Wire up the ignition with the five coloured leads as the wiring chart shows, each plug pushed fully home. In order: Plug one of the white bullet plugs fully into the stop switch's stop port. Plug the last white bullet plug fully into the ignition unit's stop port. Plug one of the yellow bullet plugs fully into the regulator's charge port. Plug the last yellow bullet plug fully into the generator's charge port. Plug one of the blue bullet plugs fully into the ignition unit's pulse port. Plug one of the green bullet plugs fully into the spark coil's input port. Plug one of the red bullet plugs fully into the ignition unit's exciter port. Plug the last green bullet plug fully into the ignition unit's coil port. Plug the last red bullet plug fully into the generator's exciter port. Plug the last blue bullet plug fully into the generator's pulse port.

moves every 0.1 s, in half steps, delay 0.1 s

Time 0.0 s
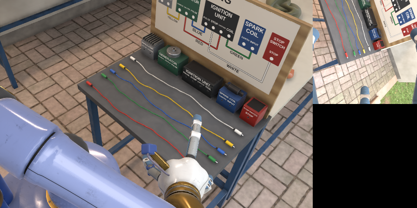C547 R522633346511547588596471503142t500418647i571541647m429541647e444580323

hold
R500504500
R500514500e500514500
R500528500e501530502
R500540500e500542500
R500550500e499544496
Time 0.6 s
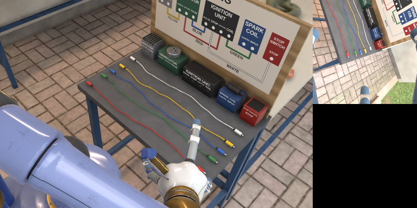C547 R522638346511547588596471503142t500418647i571541647m429541647e444584323

R500552500e500544494
R500546500e499542498
R500540500e501540502
R500540500e501540502
R500540500e500542500
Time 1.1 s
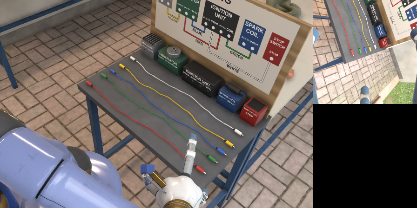C547 R522650346511547588596471503142t500418647i571541647m429541647e444595322

R500538500e501540502
R500538500e501540502
R502540499e500542500
R500540500e500542500
R500538500e501540502
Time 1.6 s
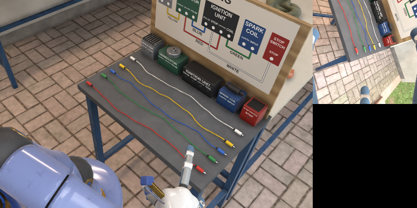C547 R522661346511547588596471503142t500418647i571541647m429541647e444606322

R501530502e499538504
R500518500e499528504
R500506500
hold
hold
